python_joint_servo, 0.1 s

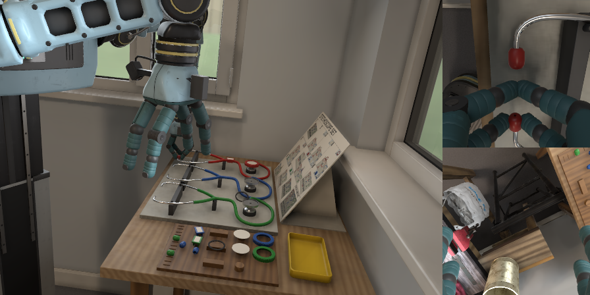R joints 81 17 -67 74 -104 107 144, 535 -68 334, 0 0 -100, 0 100 0, 112, tips 19 -66 131, 19 66 131, -19 66 131, -19 -66 131. L joints -26 109 -75 99 -120 -14 63, 46 581 41, 0 1 -100, 88 47 0, 0, tips 19 6 127, 19 -4 127, -19 -12 130, -19 11 130. Torso joints 845. Base. Camera 868 -474 522, -49 81 -31, 83 54 9
right.servo_j([1.419, 0.292, -1.166, 1.300, -1.818, 1.873, 2.511])
right.gripper.move(0.112)
right.move_thumb(0.019, -0.066, 0.131)
right.move_index(0.019, 0.066, 0.131)
right.move_middle(-0.019, 0.066, 0.131)
right.move_ring(-0.019, -0.066, 0.131)
left.servo_j([-0.461, 1.894, -1.318, 1.733, -2.088, -0.252, 1.104])
left.gripper.move(0.000)
left.move_thumb(0.019, 0.006, 0.127)
left.move_index(0.019, -0.004, 0.127)
left.move_middle(-0.019, -0.012, 0.130)
left.move_ring(-0.019, 0.011, 0.130)
torso.move(0.845)
base.move(0.000, 0.000, 0.000)

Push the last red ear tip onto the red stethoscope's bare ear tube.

right.servo_j([1.418, 0.293, -1.166, 1.300, -1.818, 1.873, 2.510])
left.servo_j([-0.447, 1.895, -1.321, 1.747, -2.075, -0.237, 1.087])
left.move_thumb(0.019, -0.010, 0.117)
left.move_index(0.019, 0.021, 0.109)
left.move_middle(-0.019, 0.022, 0.107)
left.move_ring(-0.019, -0.023, 0.106)
